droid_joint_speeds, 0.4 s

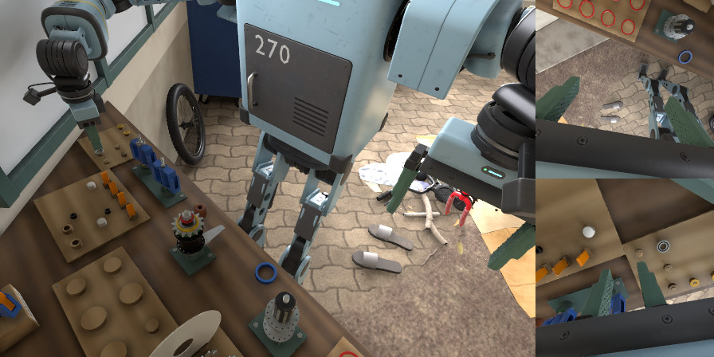R joints 69 67 -78 111 75 -80 60, 381 -359 926, 0 0 -100, -28 -96 0, 32. L joints -10 107 27 126 109 -88 42, 307 380 1149, 0 0 -100, 0 -100 0, 110. Torso joints 519. Base. Camera 626 336 1427, -60 -40 -69, -62 78 8

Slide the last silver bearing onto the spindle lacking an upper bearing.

[-0.16, 0.21, -0.16, -0.23, -0.02, 0.40, -0.36, 0.71, 0.00, 0.00, 0.00, 0.00, 0.00, 0.00, 0.00, 0.00, 0.000, 0.000, 0.000, 0.000]
